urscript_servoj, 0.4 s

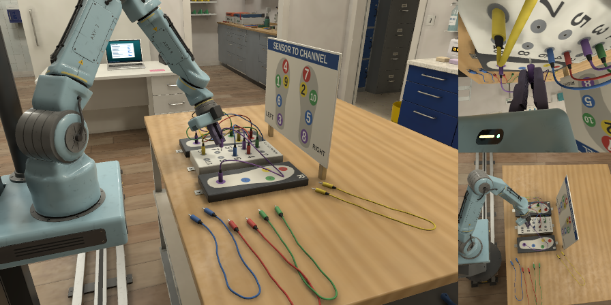R joints -54 36 -32 122 -40 31 105, 483 127 93, 30 -44 -85, 82 57 -1, 10. Torso joints 515. Base. Camera 204 -796 480, 29 87 -41, 95 -32 0
servoj([-0.9506, 0.6238, -0.5524, 2.1355, -0.7039, 0.5341, 1.8367])
rq_move(219)
set_torso([0.515])
set_base([0.000, 0.000, 0.0000])

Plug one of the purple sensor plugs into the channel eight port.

servoj([-0.9507, 0.6355, -0.5533, 2.1374, -0.6989, 0.5217, 1.8478])
rq_move(255)
